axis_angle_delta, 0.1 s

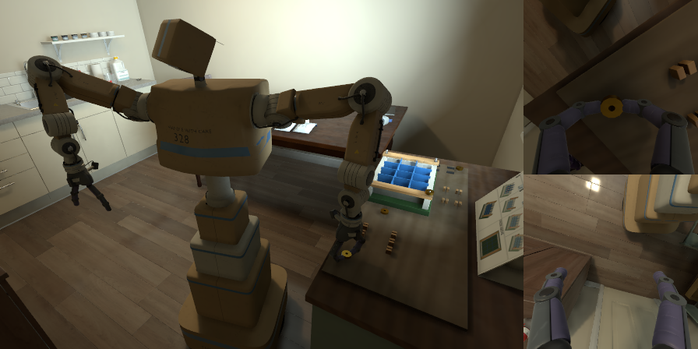R 296 -367 148, 0 0 -100, 0 100 0, 126, tips 0 -74 146, 0 74 147. L 223 535 29, 0 0 -100, -70 71 0, 22, tips 0 21 129, 0 -18 129. Base. Camera 905 502 713, -82 -28 -49, -29 96 -6

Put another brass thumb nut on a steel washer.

right position: 0.2 0.1 0.0; rotation: -0.58 0.81 0.05 0.1
left position: 0.2 0.1 -0.1; rotation: -0.53 0.85 0.03 0.1; gripper: 0.7; thumb: 0.0 -1.2 -0.6; index: 0.0 1.8 -0.9
base: -1.5 -1.0 0.0
